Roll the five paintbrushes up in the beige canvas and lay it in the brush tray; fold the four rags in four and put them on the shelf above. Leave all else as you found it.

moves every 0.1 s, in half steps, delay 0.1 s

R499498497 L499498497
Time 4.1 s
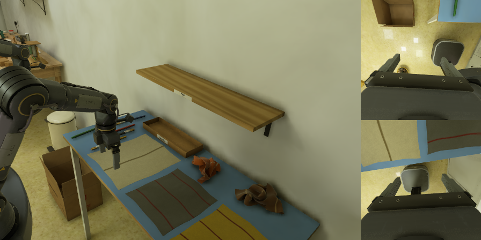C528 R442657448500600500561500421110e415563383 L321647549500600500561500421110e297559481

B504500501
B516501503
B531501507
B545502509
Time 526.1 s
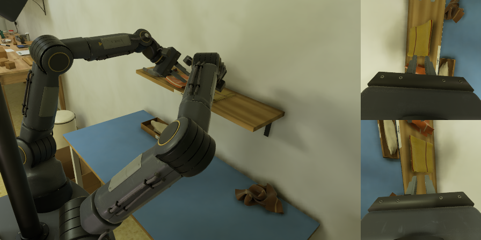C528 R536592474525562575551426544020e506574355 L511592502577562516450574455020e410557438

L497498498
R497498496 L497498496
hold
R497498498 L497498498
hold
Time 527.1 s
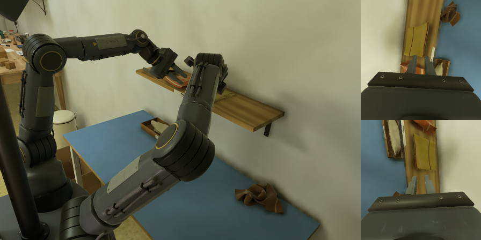C528 R535592467520564574555430546025e505574349 L506593496575564516452569446020e405555433

R486504423496492528500 L458524440469474506500
R486504428496492528503e501514453 L468526447469474506500
R487504429496494528500e504516456 L478530453469476506500
R489504434494494527500 L491530463472478505505
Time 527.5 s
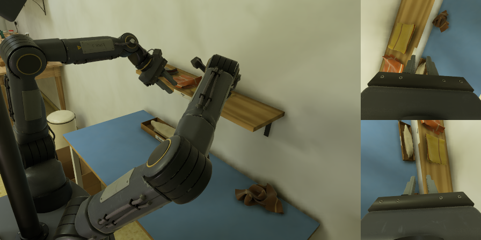C528 R532592452506568573563441550028e503575337 L498597484571569515461556427028e398555422

R490504440494492527500 L502536471475480504500
R493506443495492525500 L511544476479484504500
R496508450497494521500 L518552476482486504500e528508491
R497508452497496517503 L521562475485486503505
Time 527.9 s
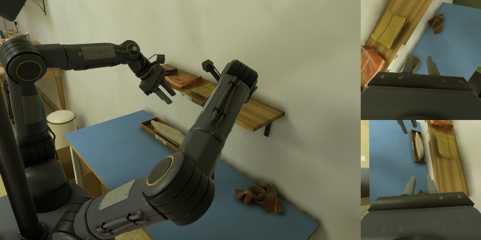C528 R530594437487570571572457555028e504578330 L498605476566574512473538411033e402556417

R498512455498496512500 L520568472485486503500
R496516454499496511504 L521574471483486502503
R498520455498498512500 L525580468483486502500
R498524455498498512500 L526584466483486502503
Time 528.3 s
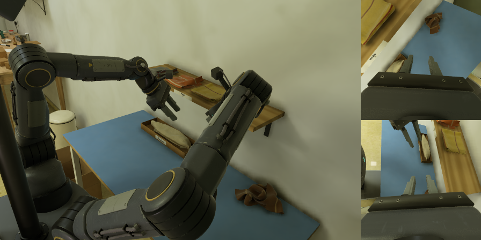C528 R531597427478569570574465558028e503581324 L503620470563577509482526405041e409559414

R498528458498496512500 L526586466483486502500
R498532458498496512500 L526584466483486502503
R499536461498496512500 L529582464482488504500
R498536462499496511500 L529574464483488502503
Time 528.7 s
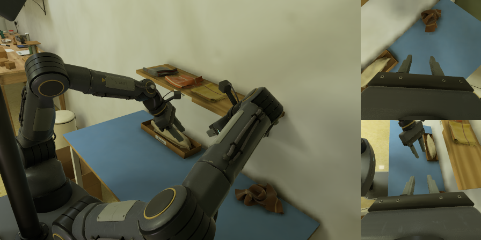C528 R531603418470567568576473559032e503585318 L510638463561579506492514401047e419564412

R498540462499496511503 L529572464483486502500
R500544463496498511500 L528566463485486503500
R501548466496498511500 L535558467490492501500
R499550469499496511500 L542552473
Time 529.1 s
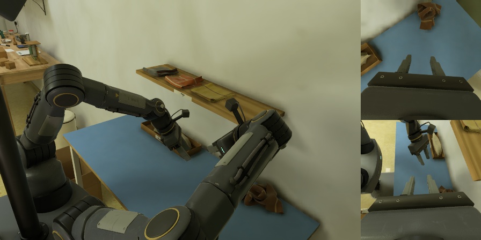C528 R532612410463565566577481561034e504591313 L517654455559581502502502400050e429570410

R501554469499496511500 L553552479
R502554471498496512500 L563548485
R501556473498498512500 L575546494
R504558477499498511500 L583544499
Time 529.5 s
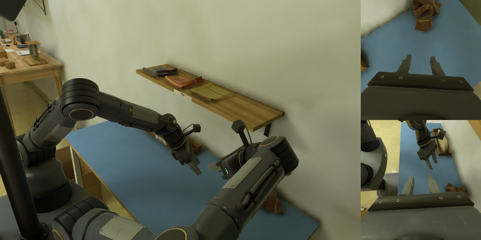C528 R532623403456563564576488564035e505597309 L529665451559581502503500400050e439579409

R506562478499498511503e518544489 L590542503
R505564480496496511500e520548493 L596540505
R505566482496496511500 L601538508
R505560487499496511500 L593532506
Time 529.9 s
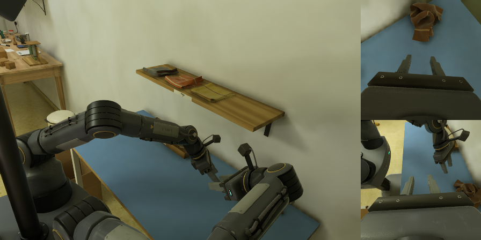C528 R534637399450559563576495565038e508606306 L548675451558581502502500400050e453595412

R502538492 L555518504
R497514496499500502500 L520504502
L499494502499500497500
hold
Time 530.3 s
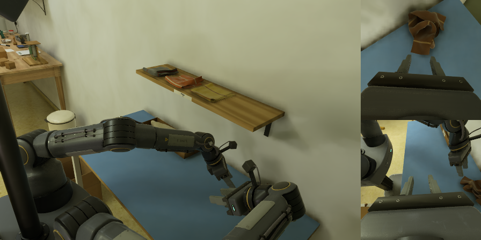C528 R535645397446557562575500566038e511612306 L561680452558581502502500400050e460608417

hold
hold
R499498502 L499496502
L498496503
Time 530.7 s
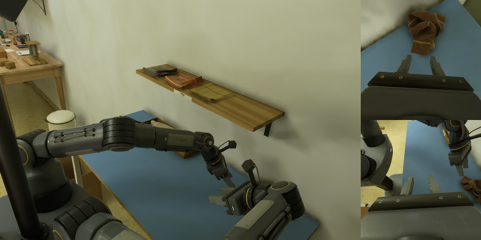C528 R535645397446557561575500566038e511611306 L561680452559581501502500400050e460608417

hold
hold
hold
L519524506
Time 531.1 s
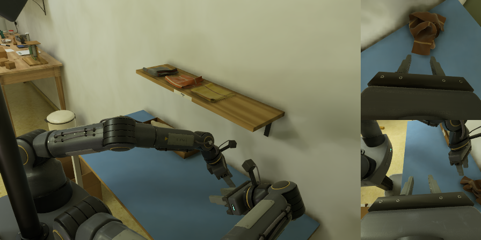C528 R535645397446557561575500566038e511611306 L561680452559581501502500400050e460608417

R497498501 L542550512
L546562512
L536548506
L525538505
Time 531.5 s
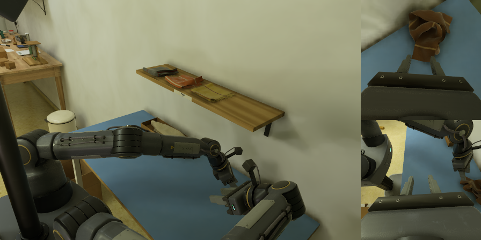C528 R535645397446557561575500566038e511611306 L569690454558581501502500400050e465619423

L520532502
L513524501
L507516499500500500494
L502510497
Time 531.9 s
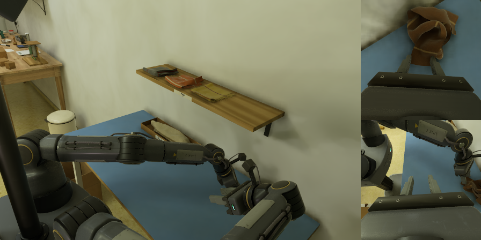C528 R535645397446557561575500566038e511611306 L574695454559581501502500400050e467630429

L499510497500500500490
L497510496500500500490
L495510497500500500490
hold
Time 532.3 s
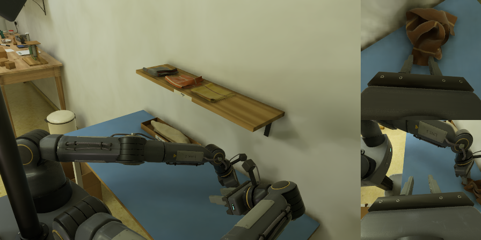C528 R535645397446557561575500566038e511611306 L575696454559580501502500400034e467631430

L494510499501500503493
hold
L494510499501500503495
hold
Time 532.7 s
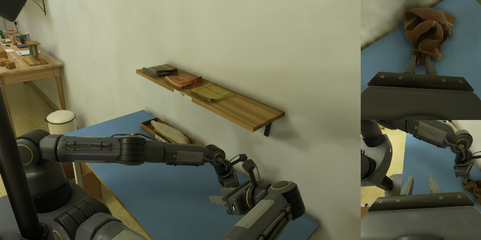C528 R535645397446557561575500566038e511611306 L575695453559580501502500400020e467631429

L495510497500500500493
L493510496
L492510498501498503494
L495510497501500503494
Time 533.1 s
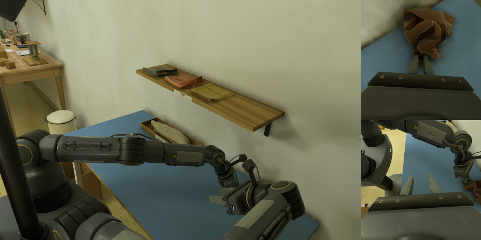C528 R535645397446557561575500566038e511611306 L575695452560580501502500400007e467630428

L495510497501500503500
L493510496
L494510494
hold
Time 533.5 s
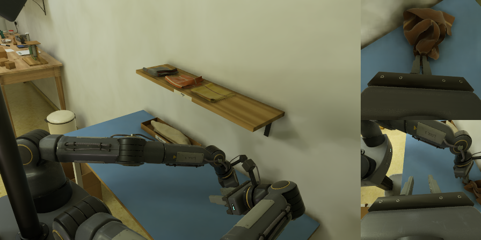C528 R535645397446557561575500566038e511611306 L575695452560580502503500400005e467631428

hold
hold
L480496498499504502500
L463484496499506502500
L457470494500506500495
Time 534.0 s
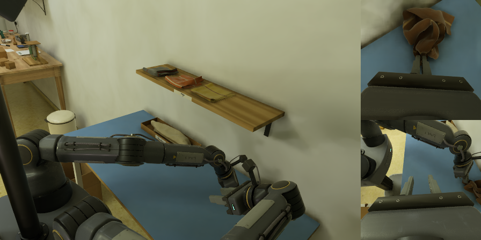C528 R535645397446557561575500566038e511611306 L573695452559581501502500400004e467629426

L454460492500506500500
L449456492500506500500
L448454491500508500500
L445452492501512503500
